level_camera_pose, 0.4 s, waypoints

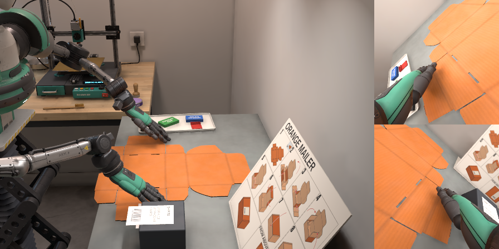R -164 708 993, -16 99 0, 99 16 3, 31, tips 56 104 74, 27 144 97, 5 156 99, -18 145 97, -39 119 90. L -181 706 1405, -17 99 1, -99 -17 -4, 29, tips 55 -104 74, 27 -141 100, 5 -155 100, -18 -144 97, -39 -122 87. Base. Camera 1571, 0 41 91, 100 1 0
R459677498484599500599516503031t500500500i500500500m500500500r500500500l500500500 L455677601483599501401483496029t500500500i500500500m500500500r500500500l500500500 B500500500

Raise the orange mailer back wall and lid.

R442678497482598500598518503028i500499501m500494507l499502498 L438677601482598501402482496028i500498497m500504504l499497496
